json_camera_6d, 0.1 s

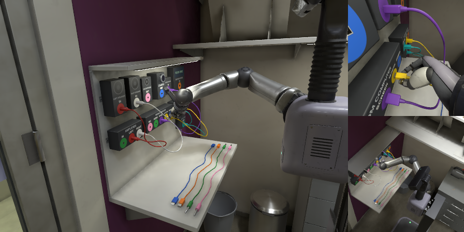R -17 4 1042, -63 57 54, 61 -8 79, 4, tips 7 28 104, 13 52 107, 6 38 53, -8 37 47. Base. Camera 534, -4 -95 -30
{"arm": {"position": [-0.017, 0.004, 1.042], "rotation": [-0.492, -0.821, 0.291, 0.605, -0.083, 0.792], "gripper": 0.004, "thumb": [0.007, 0.028, 0.104], "index": [0.013, 0.052, 0.107], "middle": [0.006, 0.038, 0.053], "ring": [-0.008, 0.037, 0.047]}, "base": [0.000, 0.000, 0.000]}

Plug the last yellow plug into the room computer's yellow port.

{"arm": {"position": [-0.020, 0.004, 1.043], "rotation": [-0.493, -0.821, 0.290, 0.603, -0.082, 0.793], "gripper": 0.009, "thumb": [0.008, 0.024, 0.104], "index": [0.013, 0.054, 0.107], "middle": [0.006, 0.038, 0.052], "ring": [-0.008, 0.037, 0.047]}, "base": [0.000, 0.000, -0.001]}
